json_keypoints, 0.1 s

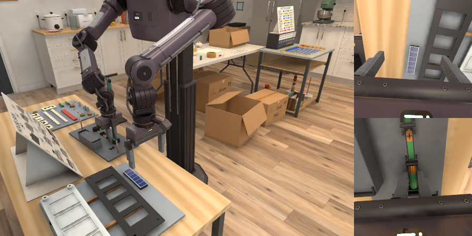R 391 10 26, 0 0 -100, -100 2 0, 17. L 499 380 156, 0 0 -100, 100 -7 0, 110. Base. Camera 913 873 618, -67 -59 -46, -66 76 -1
{"right": {"points": [390.6, 9.7, 146.4, 409.4, 9.7, 26.5, 372.7, 10.4, 26.3]}, "left": {"points": [498.7, 379.8, 275.9, 563.7, 374.9, 156.0, 434.0, 384.1, 155.8]}, "base": [0.0, 0.0, 0.000]}

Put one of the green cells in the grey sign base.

{"right": {"points": [390.8, 9.3, 145.8, 415.2, 9.0, 25.9, 367.3, 10.0, 25.7]}, "left": {"points": [498.7, 379.7, 276.0, 563.7, 375.0, 156.2, 434.0, 384.2, 155.9]}, "base": [0.0, 0.2, 0.000]}
